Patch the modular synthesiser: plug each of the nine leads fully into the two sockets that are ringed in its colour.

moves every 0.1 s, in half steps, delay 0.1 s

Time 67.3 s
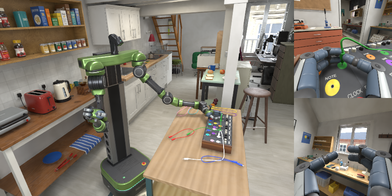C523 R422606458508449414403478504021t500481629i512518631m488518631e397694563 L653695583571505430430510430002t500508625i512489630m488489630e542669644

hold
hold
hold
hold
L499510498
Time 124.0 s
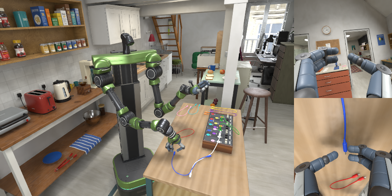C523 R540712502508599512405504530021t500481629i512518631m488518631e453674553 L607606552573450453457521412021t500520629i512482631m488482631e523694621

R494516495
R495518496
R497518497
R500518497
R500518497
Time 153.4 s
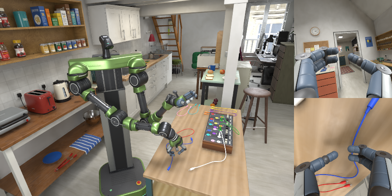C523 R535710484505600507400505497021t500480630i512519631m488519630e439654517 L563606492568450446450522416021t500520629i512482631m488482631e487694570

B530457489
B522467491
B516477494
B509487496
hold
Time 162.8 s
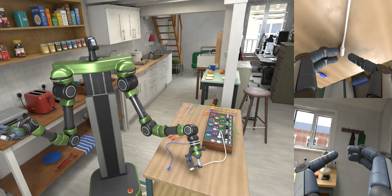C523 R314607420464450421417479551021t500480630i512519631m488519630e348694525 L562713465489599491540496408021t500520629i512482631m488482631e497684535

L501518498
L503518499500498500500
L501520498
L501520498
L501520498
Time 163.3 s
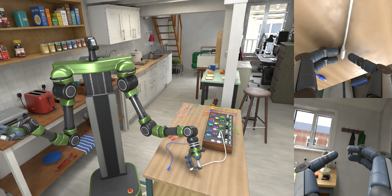C523 R314607420464450421417479551021t500480630i512519631m488519630e348694525 L562716465489599491541496409021t500520629i512482631m488482631e496685536

L504518498
L504518498
L504518498
L503518499
L503520499
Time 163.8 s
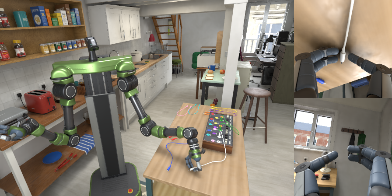C523 R314607421464450421417479551021t500480630i512519631m488519630e348694525 L562718465489599490541496409021t500520629i512482630m488482631e496685536

L503504499i500499501
hold
Li500498502
Li500498502
hold
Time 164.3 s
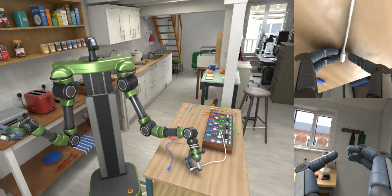C523 R314607420464450421417479551021t500480630i512519631m488519630e348694525 L562718465489599491541496409021t500520629i512482630m488482631e496685536

Li500498502
hold
L502508497
L502510497
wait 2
Lt500495500i500504501m500505500
hold
Lt500495500i500505500m500505499
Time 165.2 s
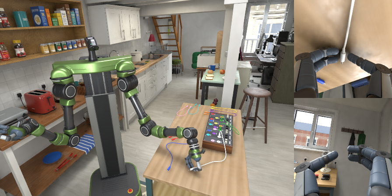C523 R314607421464450421417479551021t500480630i512519631m488519630e348694525 L562718465489599491541496409015t500516629i512484630m488485631e496685536

Lt500495500i500505500m500505499
Lt500495501i500504501m500505500
Lt500495500i500504501m500505500
L503510499t500499499i500501500m500501499
Lt500490492i500507495m500508495
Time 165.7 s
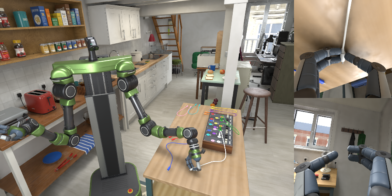C523 R314607421464450421417479551021t500480630i512519631m488519630e348694525 L562718464489599490541496409006t500512630i512488631m488489631e496685536

Lt500482485i500514491m500514490
Lt500479482i500516490m500517489
L504506498i500517490
L504498498t500482487m500518489
L504490498
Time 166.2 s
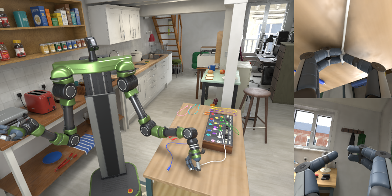C523 R314607420464450421417479551021t500480630i512519631m488519630e348694525 L562718465489599491541496409002t500508625i512489629m488489630e496685536

L504478498
L503468499
L501462498
L501464498
L502468497
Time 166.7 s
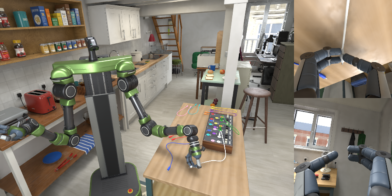C523 R314607420464450421417479551021t500480630i512519631m488519630e348694525 L562712465489599490541496409002t500508626i512489630m488489630e497684535

L504474498
hold
hold
hold
hold
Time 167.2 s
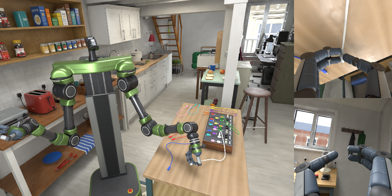C523 R314607420464450421417479551021t500480630i512519631m488519630e348694525 L562708465489599490541496409002t500508626i512489630m488489630e498683534

L512478507
L521448516
L533412526
L538394534
L545378538502504492500
L548374541506510482500
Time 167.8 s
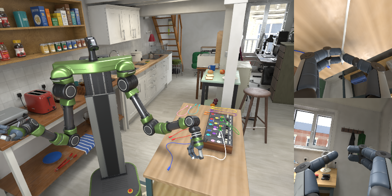C523 R314607420464450421417479551021t500480630i512519631m488519630e348694525 L567694469489599490541495409002t500508626i512489630m488489630e505679533

L551372543508514474500
L555374545511516469500
L563378548510516467500
L568384551510518467500
L576390553510518467500
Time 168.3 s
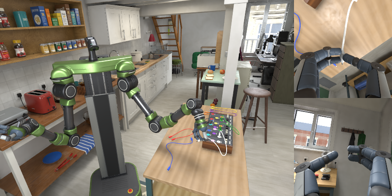C523 R314607420464450421417479551021t500480630i512519631m488519630e348694525 L578667478508600496531493405002t500508626i512489630m488489630e516671530

L583396557510518467500
L588402560508518466500
L594408561508518466500
L602418559508518466500
L611428555508516466500
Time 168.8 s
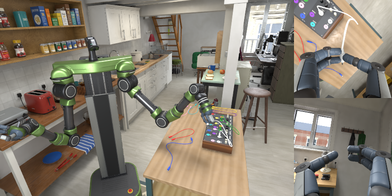C523 R314607420464450421417479551021t500480630i512519631m488519630e348694525 L595646491531595499517493402002t500508626i512489630m488489630e528661532

L624446546508516466500
L634464536508516466500
L640490521509518464500
L644514507509518464500
L643536493509518464500
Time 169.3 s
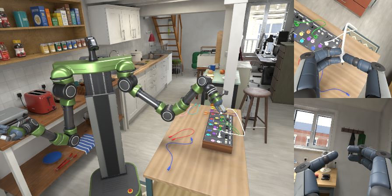C523 R314607420464450421417479551021t500480630i512519631m488519630e348694525 L621636499553585499504497400002t500508626i512489630m488489630e537652536

L640554482509518464500
L637566475509518464500
L626576478508516466500
L585590493507516465500
L533602515507516467500
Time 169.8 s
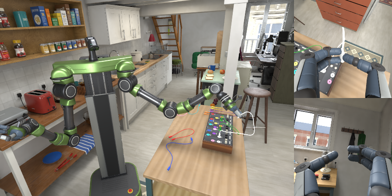C523 R314607420464450421417479551021t500480630i512519631m488519630e348694525 L648646496571570497491504400002t500508626i512489630m488489630e539649537

L480608539505512475500
L442602552
L419596552500502488500
L408590544499502486500
L410574531498500476500
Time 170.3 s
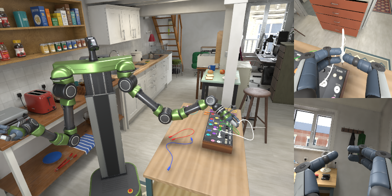C523 R314607421464450421417479551021t500480630i512519631m488519630e348694525 L642665504580559494486508401002t500508626i512489630m488489630e523671545

L419552525498500464500
L426540520497500454500
L433540517497500450500
L446554513495500449500
L463566508495500449500
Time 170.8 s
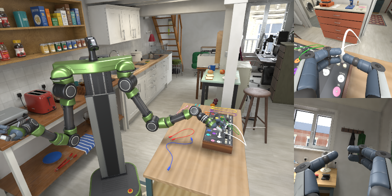C523 R314607420464450421417479551021t500480630i512519631m488519630e348694525 L625675509593535492488510401002t500508626i512489630m488489630e498687552

L478576506497500454500
L489578503497498461500
L496576502499498474500
L502570501
L504552500
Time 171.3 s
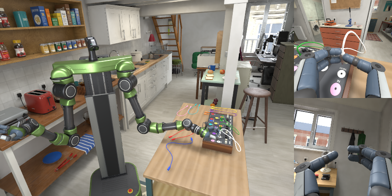C523 R314607420464450421417479551021t500480630i512519631m488519630e348694525 L621688510599508492491510401002t500508626i512489630m488489630e486691555

hold
hold
hold
hold
hold
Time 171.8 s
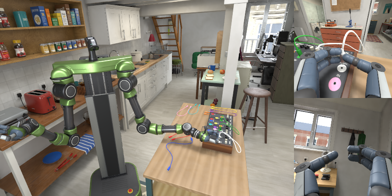C523 R314607420464450421417479551021t500480630i512519631m488519630e348694525 L621692510599507492491510401002t500508626i512489630m488489630e486691555

hold
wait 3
L500508500500500504500
L499512502497500510500
L498514503497500512500
L502516501
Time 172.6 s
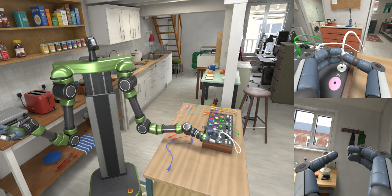C523 R314607420464450421417479551021t500480630i512519631m488519630e348694525 L621693510599510492491509401002t500508626i512489630m488489630e486692555

L504516500
L508516498
L508516498
L505516499
L504516498
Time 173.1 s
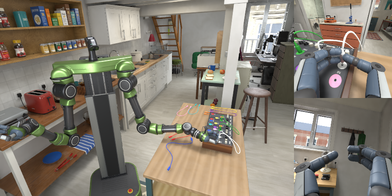C523 R314607420464450421417479551021t500480630i512519631m488519630e348694525 L621695511599513492491509401002t500508626i512489630m488489630e487691555

L503514499
hold
hold
hold
hold
L503512499
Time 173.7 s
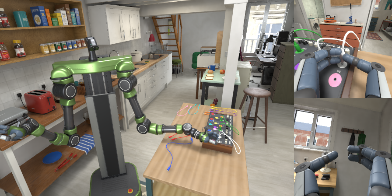C523 R314607420464450421417479551021t500480630i512519631m488519630e348694525 L621696511599512492491509401002t500508626i512489630m488489630e487691555

L501516498
L501520498
L501524498
L501528498
L499528497
L498530499
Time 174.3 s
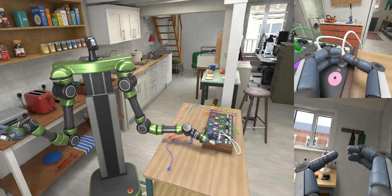C523 R314607421464450421417479551021t500480630i512519631m488519630e348694525 L621697511599512492491509401002t500508626i512489630m488489631e487691555

L499534497
L501538498
L501542498
L501540498
L501542498
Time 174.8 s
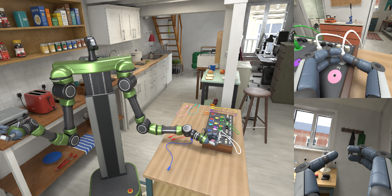C523 R314607421464450421417479551021t500480630i512519631m488519630e348694525 L621698511599511492491509401002t500508626i512489630m488489631e487691555

L501546498
L506510497500500500500
L506510497
L506510497500500500500
hold
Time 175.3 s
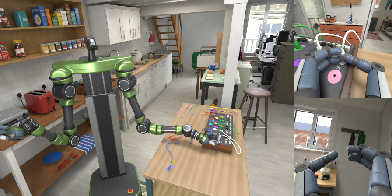C523 R314607421464450421417479551021t500480630i512519631m488519630e348694525 L622698511599512492491509401002t500508626i512489630m488489631e487691555

hold
hold
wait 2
L503506499
hold
hold
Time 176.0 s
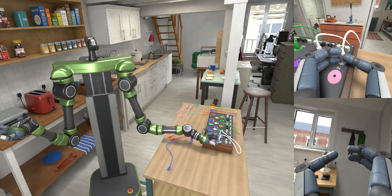C523 R314607420464450421417479551021t500480630i512519631m488519630e348694525 L622698511599512492491509401002t500508626i512489630m488489631e487691555

L504506498500500500500
L503506499
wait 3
Lt500482486i500518489m500519488
Lt500485489i500515491m500516490
Lt500496497i500506496m500506495
Lt500508502i500496500m500496499
Lt500512504i500493501m500493500
L504506498t500512504i500492501m500492501
Lt500507502
